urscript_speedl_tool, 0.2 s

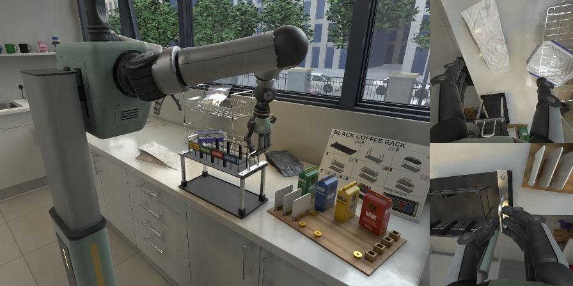R 149 394 986, -11 99 10, 71 15 -68, 4, tips 0 -11 145, 23 10 147, 0 10 147, -23 10 147. L -276 351 1549, 0 100 0, 83 0 55, 126, tips 0 76 145, 23 -74 147, 0 -74 147, -23 -74 147. Base. Camera 661, -1 34 94, 100 2 0

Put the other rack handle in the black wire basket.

speedl(in_tool([-0.003, 0.005, 0.032, 0.00, 0.00, 0.00]), a=5) # right
rq_move(255) # right
set_thumb([0.000, -0.009, 0.005]) # right
set_index([0.000, 0.000, 0.000]) # right
set_middle([0.000, 0.000, 0.000]) # right
set_ring([0.000, 0.000, 0.000]) # right
speedl(in_tool([0.000, 0.000, 0.000, 0.00, 0.00, 0.00]), a=5) # left
rq_move(0) # left
set_thumb([0.000, 0.000, 0.000]) # left
set_index([0.000, 0.000, 0.000]) # left
set_middle([0.000, 0.000, 0.000]) # left
set_ring([0.000, 0.000, 0.000]) # left
set_base([0.000, 0.000, 0.00])
